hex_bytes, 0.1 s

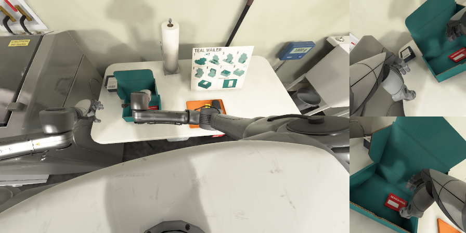R -181 639 407, -1 100 3, -8 -3 100, 61, tips 12 12 134, 25 89 135, 7 89 136, -11 90 132. L -403 559 288, -1 100 7, 18 7 -98, 59, tips 12 -13 134, 25 -88 135, 7 -89 135, -11 -89 131. Base. Head -13 64. Camera 1505, 0 90 44, 100 0 0

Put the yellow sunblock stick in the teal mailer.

7B476C7918008008006AC8008008008008008008008008008008008008008008008008008006E6800800800800800800800800800800800800800800800800800
